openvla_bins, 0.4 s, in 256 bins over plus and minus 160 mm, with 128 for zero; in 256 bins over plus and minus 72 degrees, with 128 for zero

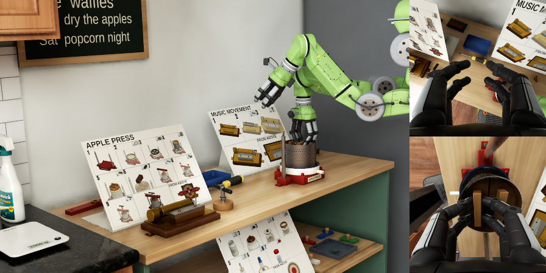R 390 24 2160, 5 98 19, -70 -10 71, 7, tips 18 -12 146, 18 12 145, -18 11 147, -18 -12 146. L 215 -130 2018, -52 74 43, 47 -17 87, 27, tips 18 22 146, 18 -21 146, -18 -21 146, -18 21 147. Base. Camera 592, -4 -98 -19

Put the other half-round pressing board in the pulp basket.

128 128 129 128 128 128 18 128 107 139 128 158 148 128 160 148 128 97 147 128 128 128 128 128 128 54 128 128 128 128 128 128 128 128 128 128 128 128 128 128 128
